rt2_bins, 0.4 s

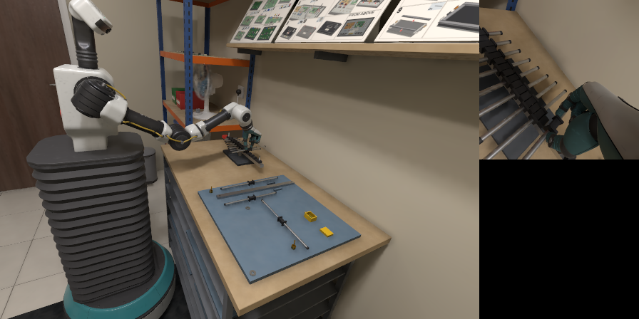R 692 -85 101, 0 0 -100, 92 38 0, 16, tips 15 25 124, 15 68 125, 7 44 65, -10 42 59, -21 41 53. Base. Camera 106 -1039 542, 44 79 -42, 89 -45 9

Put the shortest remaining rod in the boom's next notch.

0 128 129 122 134 130 123 253 128 128 128 128 128 128 128 128 128 128 128 128 128 128 128 128 128 128
